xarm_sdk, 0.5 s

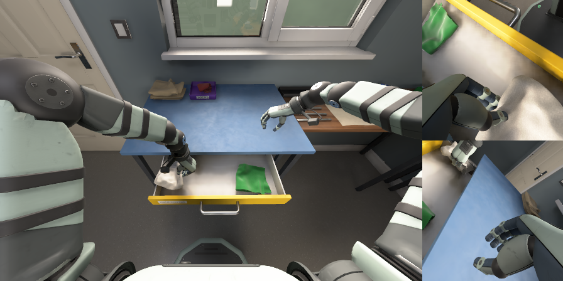R 561 -247 919, 1 5 -100, 34 94 5, 28, tips 13 19 105, 18 60 105, 3 59 106, -11 60 102. L 418 123 789, 0 51 -86, 0 86 51, 1, tips 13 -28 105, 21 -41 105, 5 -42 106, -11 -39 103. Base. Head 0 49. Camera 133 -1 1327, 66 0 -75, 0 -100 0
right.set_servo_cartesian([561.0, -246.5, 918.9, 177.2, -0.5, 159.8])
right.set_gripper_position(296)
right.move_thumb(12.8, 19.0, 104.8)
right.move_index(17.9, 59.9, 105.2)
right.move_middle(3.5, 59.4, 105.6)
right.move_ring(-10.6, 60.1, 102.0)
left.set_servo_cartesian([417.6, 123.1, 788.9, 149.1, -0.2, -179.9])
left.set_gripper_position(6)
left.move_thumb(12.5, -28.4, 105.2)
left.move_index(20.6, -41.4, 105.3)
left.move_middle(4.9, -41.7, 106.2)
left.move_ring(-10.9, -38.9, 102.7)
base.move(0.0, 0.0, 0.0)
head.move(0.0, 48.7)

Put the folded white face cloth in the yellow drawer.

right.set_servo_cartesian([560.8, -246.6, 919.0, 177.2, -0.5, 159.8])
right.move_thumb(12.6, 18.6, 104.8)
right.move_index(17.9, 59.7, 105.4)
right.move_middle(3.5, 59.6, 105.6)
right.move_ring(-10.7, 60.1, 102.0)
left.set_servo_cartesian([418.7, 89.9, 774.0, 147.4, 0.1, -179.9])
left.set_gripper_position(0)
left.move_thumb(15.0, -50.0, 97.1)
left.move_index(16.9, -31.2, 100.9)
left.move_middle(4.4, -34.3, 102.4)
left.move_ring(-10.8, -38.5, 102.5)
